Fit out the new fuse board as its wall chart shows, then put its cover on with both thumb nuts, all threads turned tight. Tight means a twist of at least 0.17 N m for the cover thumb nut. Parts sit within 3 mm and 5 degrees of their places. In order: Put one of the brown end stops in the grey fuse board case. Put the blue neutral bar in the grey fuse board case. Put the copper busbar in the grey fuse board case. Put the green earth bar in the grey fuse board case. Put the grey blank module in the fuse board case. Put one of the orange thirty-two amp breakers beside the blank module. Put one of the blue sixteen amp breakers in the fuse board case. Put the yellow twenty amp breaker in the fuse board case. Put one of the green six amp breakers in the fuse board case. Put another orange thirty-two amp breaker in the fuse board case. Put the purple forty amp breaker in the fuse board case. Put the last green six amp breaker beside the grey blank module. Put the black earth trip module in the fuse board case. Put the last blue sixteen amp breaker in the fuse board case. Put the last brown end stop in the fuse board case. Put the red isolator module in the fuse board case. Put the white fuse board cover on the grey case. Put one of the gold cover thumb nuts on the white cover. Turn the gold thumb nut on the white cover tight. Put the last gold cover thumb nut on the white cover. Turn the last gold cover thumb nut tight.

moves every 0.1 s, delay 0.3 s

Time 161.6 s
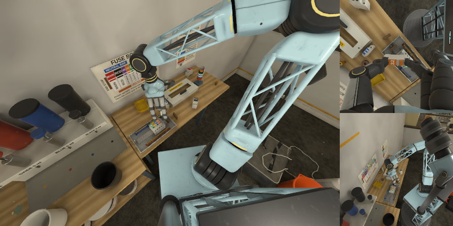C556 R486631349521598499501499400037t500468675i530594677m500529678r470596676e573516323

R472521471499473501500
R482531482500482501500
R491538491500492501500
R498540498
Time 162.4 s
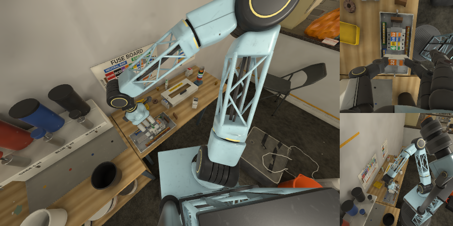C556 R465648329518598513566498424037t500468675i530594677m500529678r470596676e551522339

R501520500
R501510500
R500505500500499500500
hold
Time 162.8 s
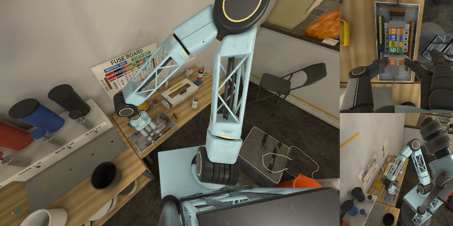C557 R465663329517598512565498424037t500468675i530594677m500529678r470596676e543526345

R500500500
hold
hold
hold
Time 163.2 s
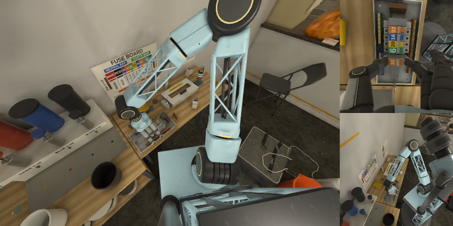C556 R465667329517598512566498425037t500468675i530594677m500529678r470596676e541528347

R504501504
R507503507
R506504506
R502503502e501505505
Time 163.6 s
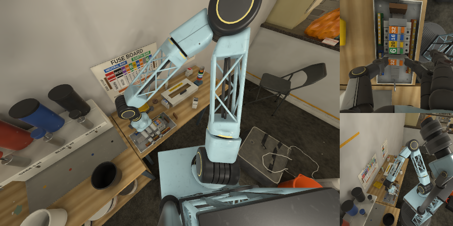C556 R465667329517598512566498425037t500468675i530594677m500529678r470596676e541528347

R500502500e499504504
R500502500e498502502
R501502499e498501501
Re500502501
